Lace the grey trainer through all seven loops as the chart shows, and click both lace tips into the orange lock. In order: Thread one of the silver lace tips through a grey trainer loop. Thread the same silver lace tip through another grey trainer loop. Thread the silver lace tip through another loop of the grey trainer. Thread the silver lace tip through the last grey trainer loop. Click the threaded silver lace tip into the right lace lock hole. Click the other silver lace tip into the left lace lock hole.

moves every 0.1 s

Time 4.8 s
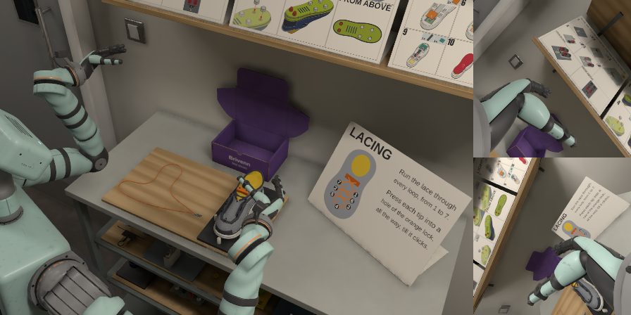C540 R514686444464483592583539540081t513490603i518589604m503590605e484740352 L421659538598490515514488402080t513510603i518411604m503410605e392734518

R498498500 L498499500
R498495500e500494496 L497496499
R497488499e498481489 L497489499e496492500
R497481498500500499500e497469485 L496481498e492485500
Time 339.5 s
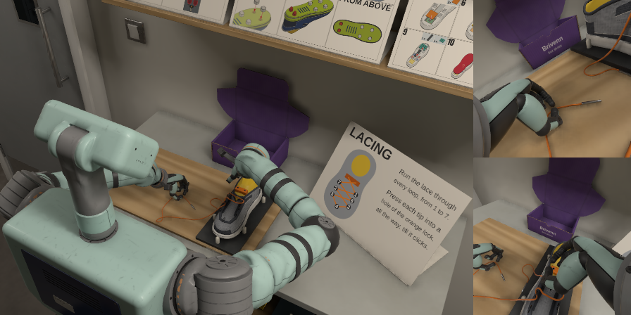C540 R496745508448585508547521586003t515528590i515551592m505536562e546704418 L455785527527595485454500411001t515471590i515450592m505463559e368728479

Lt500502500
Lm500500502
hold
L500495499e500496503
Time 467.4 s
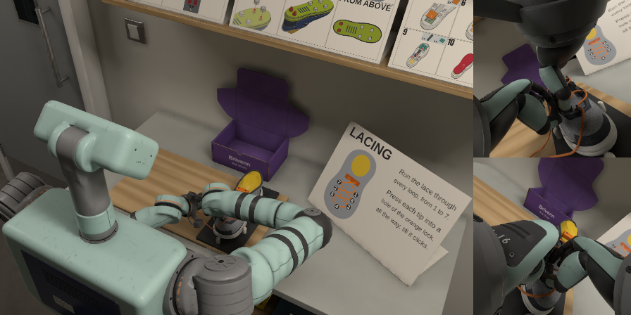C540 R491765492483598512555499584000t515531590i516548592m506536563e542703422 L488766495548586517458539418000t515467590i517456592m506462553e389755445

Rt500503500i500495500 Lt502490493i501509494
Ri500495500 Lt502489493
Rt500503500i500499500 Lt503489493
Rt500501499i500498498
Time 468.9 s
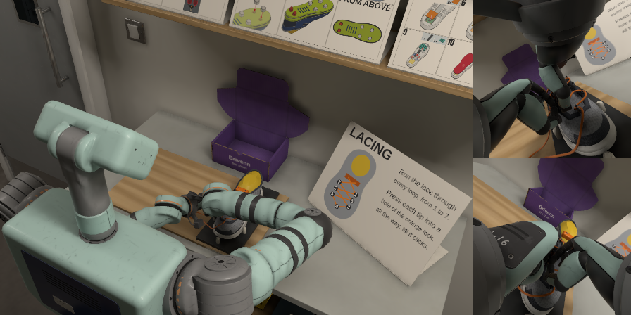C540 R491765492483598512555499584000t514533590i516545592m506537556e542703422 L488766495548586517458539418000t515467590i516456592m506462553e389755445

Rt500497500i499504500
Rt500496500i499504500
Rt500497501i499504500m500500502
Ri500502500
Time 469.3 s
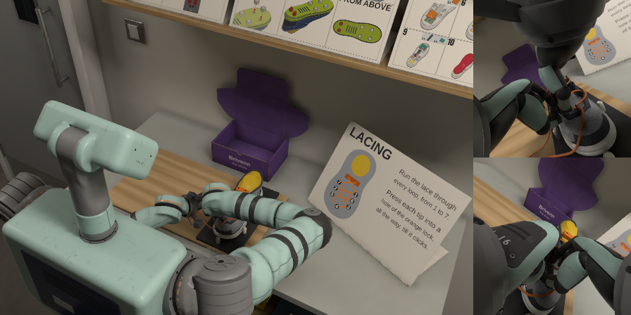C540 R491765492483598512555499584000t514530590i515549592m506536559e542703422 L488766495548586517458539418000t515467590i516456592m506462553e389755445

Rm499500502
R501499499t500501500m499500502
Rt500505500i500495500
Rm500500501
Rt500504500
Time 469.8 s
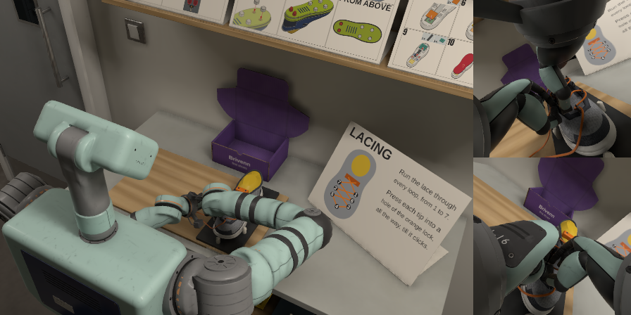C540 R491766492483598512555499584000t515532591i515547592m505536562e542703422 L488766495548586517458539418000t515467590i516456592m506462553e389755445

Rt500499500i500497500
Rt500502499i500497499
Rt501504497i501495497m500500498
Rt501507496i501493496m500500497
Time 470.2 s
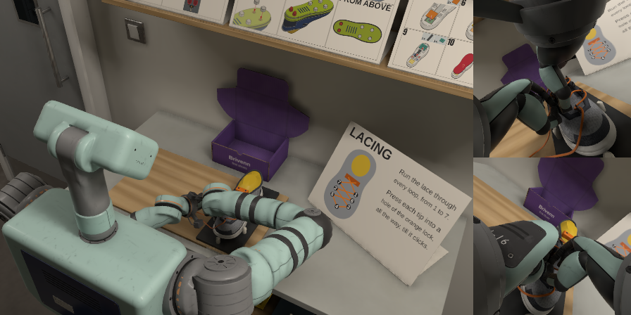C540 R491766492483598512555499584000t514532591i516546592m505536562e542703422 L488766495548586517458539418000t515467590i516456592m506462553e389755445

hold
Rm500500497 Li502508495
Ri501495497 Lt501495497i500504498
Rm500500497 Lt501500500i501500500
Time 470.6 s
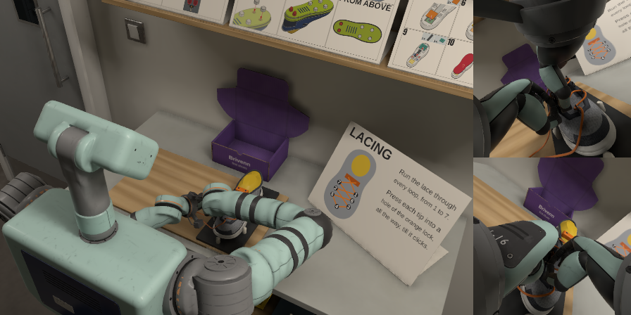C540 R491766492483598512555499584000t515533590i516544591m505536558e542703422 L488766495548586517458539418000t515467590i516456592m506462553e389755445

Lt500501500i500499500
Lt500502500i500498500
Rm500500498 Lt500503500i500497500
Lt501504500i500496500
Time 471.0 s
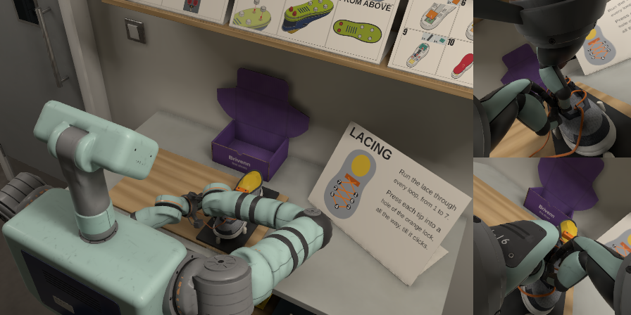C540 R491766492483598512555499584000t515534590i516544591m505536556e542703422 L488766495548586517458539418000t515469590i516455591m506462553e389755445

Lt501505500i500495500
Rm500501498
Lt500502500i499496501
Lt500498500
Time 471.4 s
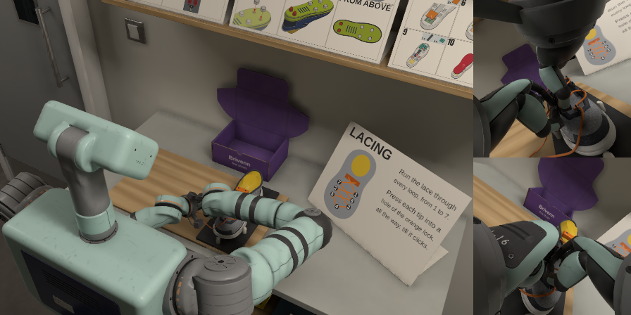C540 R491766492483598512555499584000t515534590i516544591m505537553e542703422 L488766495548586517458539418004t515474590i516451591m506462553e389755445

R501498498
R504496496 L500498499m500501503
R506494494499500498500 L499495499502500499500m500501504
R508493494498500496500 L498491500503500498500
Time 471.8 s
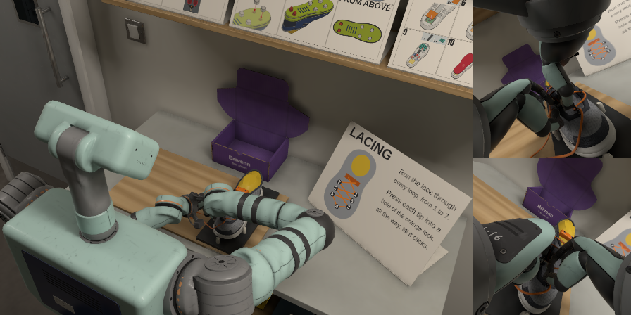C540 R492765491483598512555499584000t515534590i516544591m505537553e544702422 L488765495548586517458540418004t515473590i515449592m506463555e389755444

R509492494497500494500 L497488500504500498500
R509491494495500493500 L497488500505500498500t499498500
R507493496496500494500 L498490500504500498500t499500500m500500503
Lm500500504
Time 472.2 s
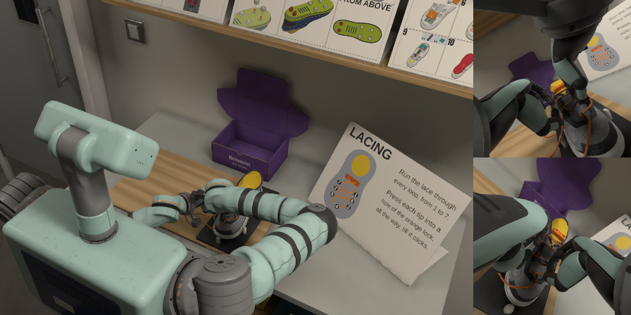C540 R497762489493600506555499584000t515534590i516544591m505537553e544698422 L487761496551583523459547421002t515471590i515449592m506463558e387755444

Lm500500504
R500499499
Lm500500502
hold
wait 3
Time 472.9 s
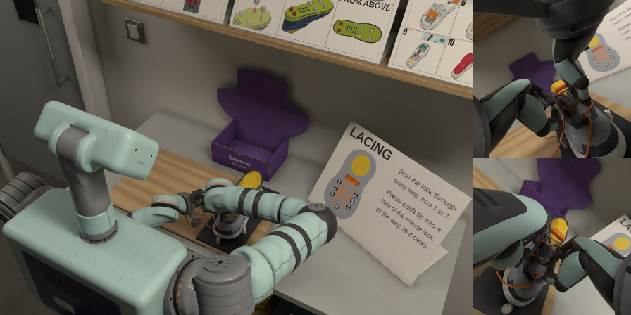C540 R497762489493600506555499584000t515534590i516544591m505537553e544698422 L487760496551583523460547421003t514472590i515449592m506464562e387755444

R499499500
hold
hold
hold
R499500498499501498500
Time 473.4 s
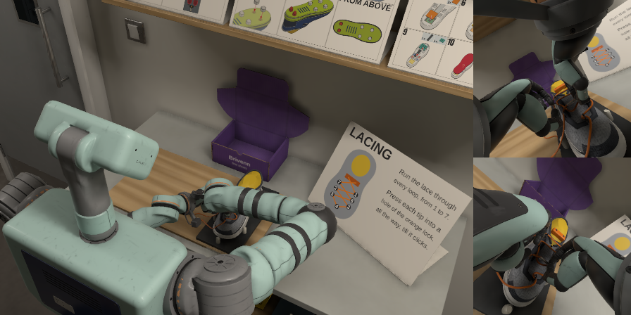C540 R497762489493600506555499584000t515534590i516544591m505537553e544698422 L487760496551583523460547421003t514472590i515449592m506464562e387755444

R500501498497501496500
R503499497496501493500 L499499500
R506497496495500491500e494491508
R507495495496500493500
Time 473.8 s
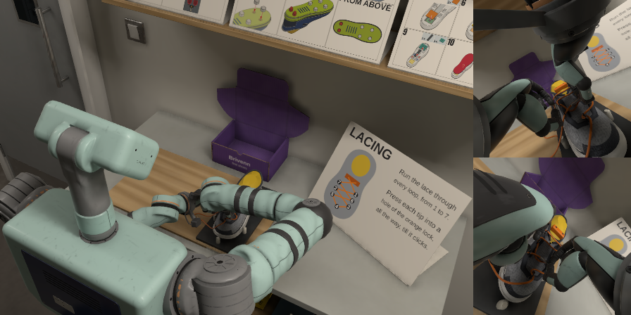C540 R499762488503600500555498583000t515534590i516544591m505537553e542697425 L487761496551583523460547421003t514472590i515449592m506464562e387755444

R508494494497500496500
R505496496498500498500
hold
R500498499
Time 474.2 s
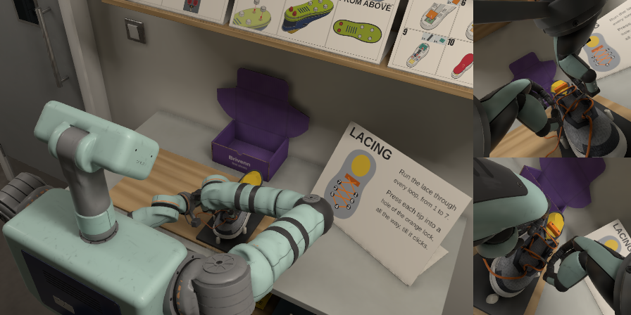C540 R501761487507600497555499583000t515534590i516544591m505537553e542695425 L487761496551583523459547421003t514472590i515449592m506464562e387755444

hold
hold
R505496497499499498500 L505494498
R512492496498499498500 L510490497
R519490497497499503500 L514488497e512497510
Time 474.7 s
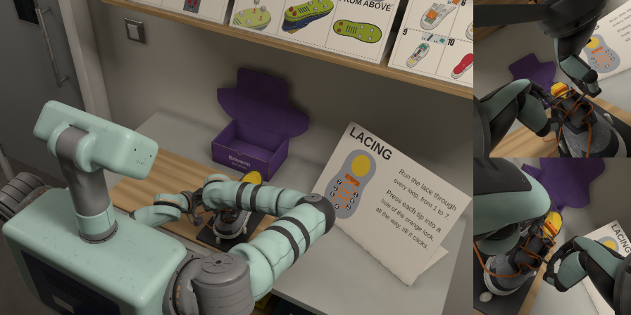C540 R504760486509600496554499584000t515534590i516544591m505537553e544693424 L489759496551583523460547421003t514472590i515449592m506464562e390755444

R524490499497498508500 L516488497e511494517
R523491500498498510500 L514491497e511494515
R519492501499500511500 L512493497499500501500e510495512
R516492501499500511500 L510493497498501501500e510495511
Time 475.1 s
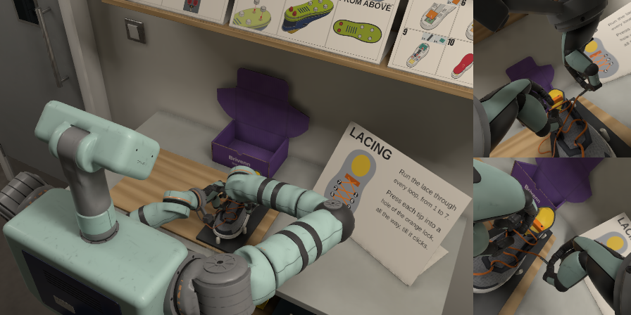C540 R513757487495600492552509585000t515534590i516544591m505537553e552690417 L496755495551583522459546421003t514472590i515449592m506464562e395753450

R515493501499500510500 L510493498497501501500e511494511
R515494501499500510500 L516492498494500502500e519491515
R515494501499500510500 L523491497492501503500e526487520
R509496500500500506500 L525491497491501504500e527485521
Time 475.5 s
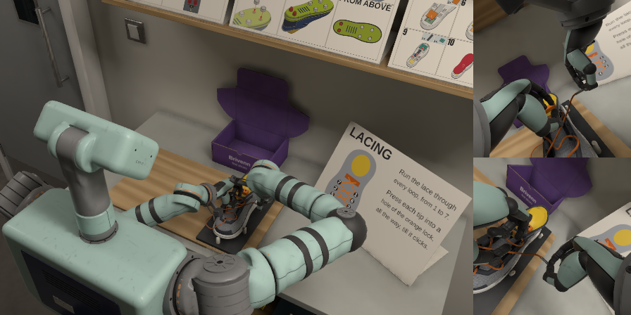C540 R520754487479597490550519585000t515534590i516544591m505537553e557690410 L503753494548586515457538418003t514472590i515449592m506464562e403749457

R503498500500500502500 L523491497490501504500e526483520
L518492497492501504500e520483518
L512494498494501503500e514485516
L505496499e507491510
